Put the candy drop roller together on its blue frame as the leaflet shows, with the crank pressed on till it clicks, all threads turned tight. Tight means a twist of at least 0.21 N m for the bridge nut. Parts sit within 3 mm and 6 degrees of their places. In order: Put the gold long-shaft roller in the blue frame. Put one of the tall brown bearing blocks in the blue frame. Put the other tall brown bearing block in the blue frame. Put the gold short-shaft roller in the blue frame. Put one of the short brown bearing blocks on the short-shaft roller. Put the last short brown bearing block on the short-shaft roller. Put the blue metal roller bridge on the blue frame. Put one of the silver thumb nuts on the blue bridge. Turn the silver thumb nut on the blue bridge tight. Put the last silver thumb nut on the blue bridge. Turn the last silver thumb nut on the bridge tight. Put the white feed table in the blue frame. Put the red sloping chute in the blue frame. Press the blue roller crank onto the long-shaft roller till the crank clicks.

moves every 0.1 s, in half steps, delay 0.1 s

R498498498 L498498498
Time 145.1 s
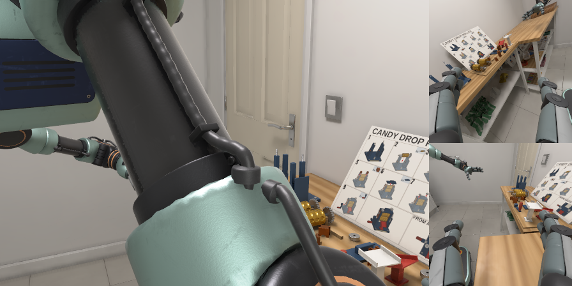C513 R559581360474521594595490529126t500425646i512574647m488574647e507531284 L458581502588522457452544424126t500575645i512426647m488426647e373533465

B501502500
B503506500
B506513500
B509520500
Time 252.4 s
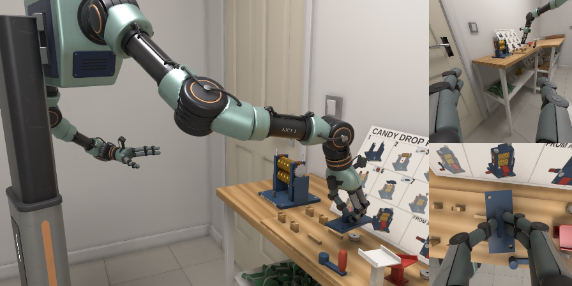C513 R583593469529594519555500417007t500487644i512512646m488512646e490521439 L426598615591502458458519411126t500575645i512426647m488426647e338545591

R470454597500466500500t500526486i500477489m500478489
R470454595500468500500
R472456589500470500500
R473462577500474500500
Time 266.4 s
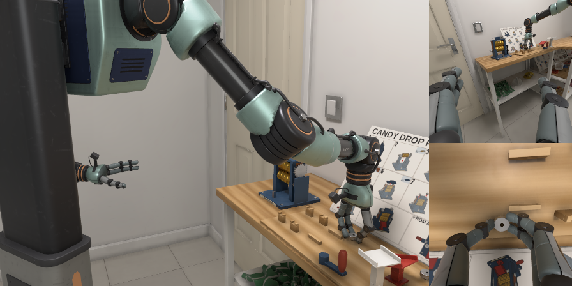C513 R589612471500600500461500592018t500483645i512517646m488518646e531532421 L420598561600502491491519402126t500575645i512426647m488426647e346545507

R490482506t500517493m500485495
R479468517
R465458533
R456454546500502500500
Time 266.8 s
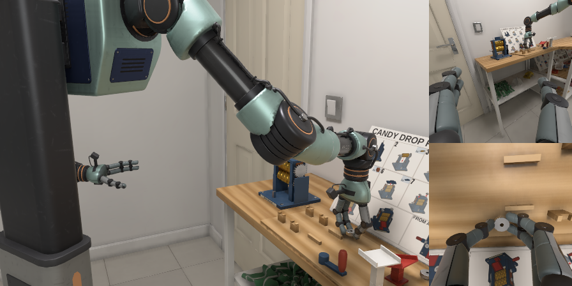C513 R587609473500600500461500592018t500483645i512517646m488518646e531532419 L420598561600502491491519402126t500575645i512426647m488426647e346545507

R444454556
R437452565
R439452567
R439450571
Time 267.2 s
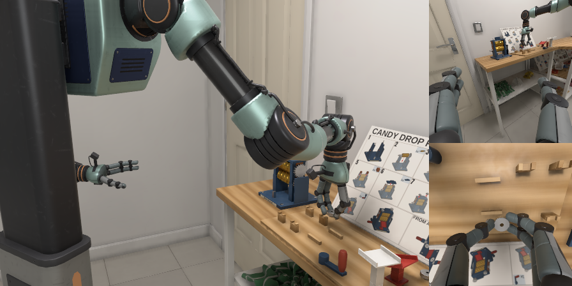C513 R578600483501600500462500592018t500483645i512517646m488518646e527535421 L420598561600502491491519402126t500575645i512426647m488426647e346545507

R445450572
R449452576t500516494i500488496m500486495
R455454582
R461454584
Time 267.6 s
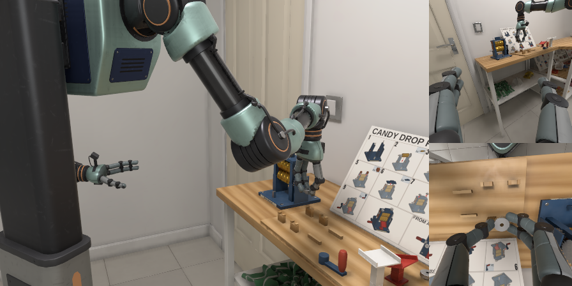C513 R563589501501600500462500592018t500482645i512517646m488518646e521541434 L420598561600502491491519402126t500575645i512426647m488426647e346545507

R468454587
R474454591t500515494i500489496m500487495
R480456593500502500500
R484456591t500514494
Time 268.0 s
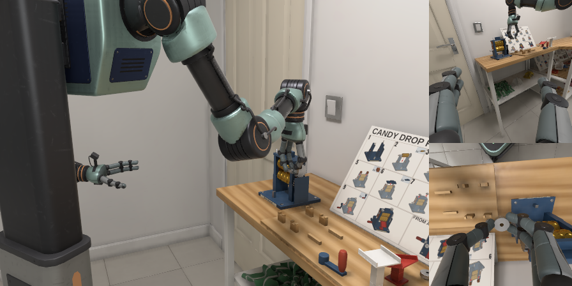C513 R556579520500600500462500592018t500482645i512517646m488518646e515541456 L420598561600502491491519402126t500575645i512426647m488426647e346545507

R488456595
R490458594i500490496m500488495
R492462592
R492466588
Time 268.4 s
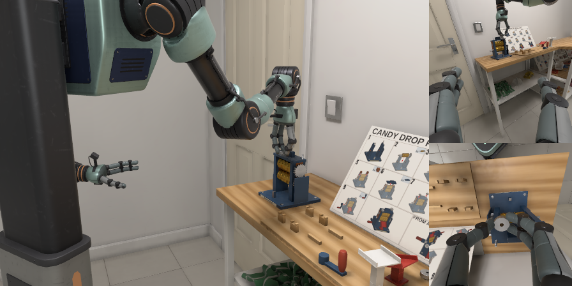C513 R553570541500600500463500593018t500482645i512517646m488518646e512533477 L420598561600502491491519402126t500575645i512426647m488426647e346545507

R491482576t500515494i500489496
R493498562
R497516536t500516493m500486495
R501524514
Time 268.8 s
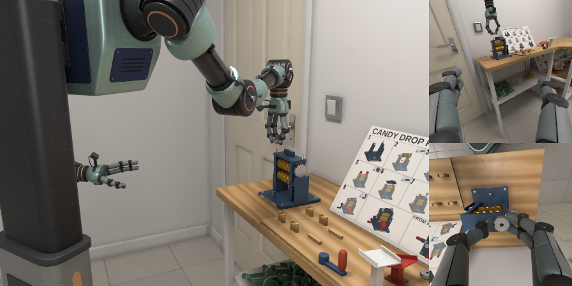C513 R552566557500600499463501593018t500482645i512517646m488518646e511521491 L419598561600502491491519402126t500575645i512426647m488426647e346545507

R500516502
hold
hold
hold
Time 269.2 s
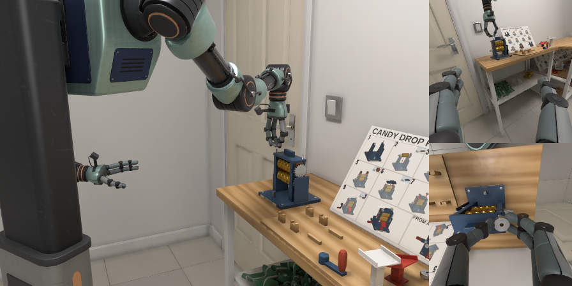C513 R551570561500600500463500593018t500482645i512517646m488518646e511519492 L420598561600502491491519402126t500575645i512426647m488426647e346545507

hold
R500500496
hold
R502498492
R502500492
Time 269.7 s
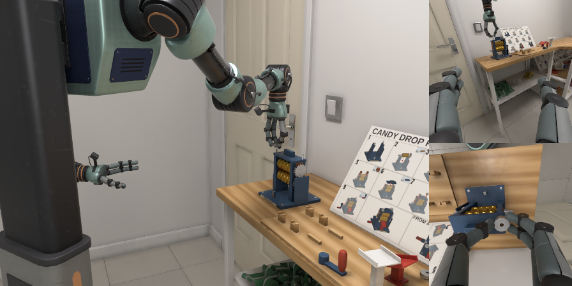C513 R551571561500600500463500593018t500482645i512517646m488518646e511520492 L419598561600502491491519402126t500575645i512426647m488426647e346545507

R500506494
R500508496
R500508496
R500510496
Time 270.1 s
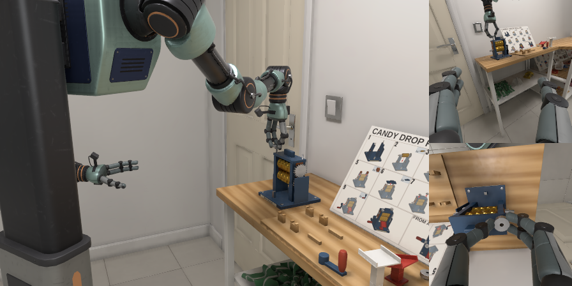C513 R552572560500600500463500593018t500482645i512517646m488518646e511521492 L419598561600502491491519402126t500575645i512426647m488426647e346545507

R500510496
R500508498
R500508498
R500506498
